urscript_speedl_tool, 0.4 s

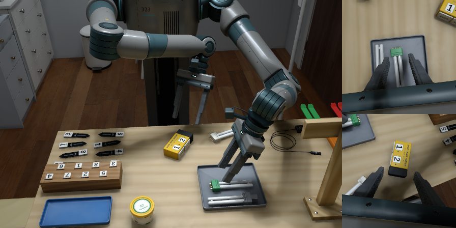R 35 748 968, -24 85 -47, -90 -1 43, 78. L 144 770 726, -39 92 -5, -11 1 99, 49. Camera 837, -2 60 80, 100 3 0

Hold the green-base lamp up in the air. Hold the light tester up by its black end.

speedl(in_tool([-0.010, 0.000, 0.007, -0.02, 0.00, 0.04]), a=5) # right
rq_move(100) # right
speedl(in_tool([0.003, -0.001, 0.000, -0.01, 0.00, 0.00]), a=5) # left
rq_move(157) # left
